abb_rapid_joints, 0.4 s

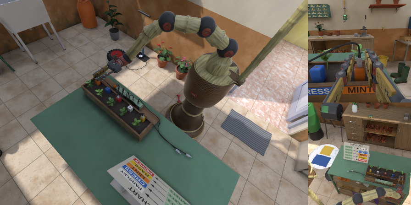R joints 50 59 21 66 120 71 27, 753 -496 147, 99 10 -1, 10 -99 2, 26. Torso joints 313. Base. Camera 985 222 920, -43 -34 -84, -73 68 9
MoveAbsJ [49.6,59.1,21.0,66.3,119.7,71.2,27.2], vmax, fine, tool0;
g_MoveTo 25.6;
Set_torso [313.1];
Set_base [0.0,0.0,0.0];

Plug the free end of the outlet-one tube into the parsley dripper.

MoveAbsJ [50.6,56.5,22.4,69.2,120.2,71.9,25.3], vmax, fine, tool0;
Set_base [-0.2,0.0,0.0];
